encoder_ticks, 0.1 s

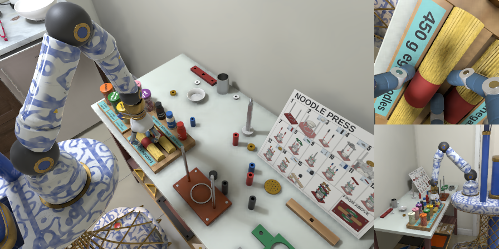R joints -5 36 9 132 -30 13 41, 381 68 35, 1 -2 -100, 100 1 1, 39, tips 0 -39 146, 20 11 145, -18 11 145. Torso joints 565. Base. Camera 167 -579 878, 34 54 -77, 77 -63 -10
1991,2461,2148,3555,1707,2197,2515,39,0,-39,146,20,11,145,-18,11,145,565,0,0,2048

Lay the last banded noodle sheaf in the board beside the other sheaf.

1988,2461,2145,3556,1706,2195,2517,43,0,-41,146,22,12,145,-20,11,145,565,0,0,2048
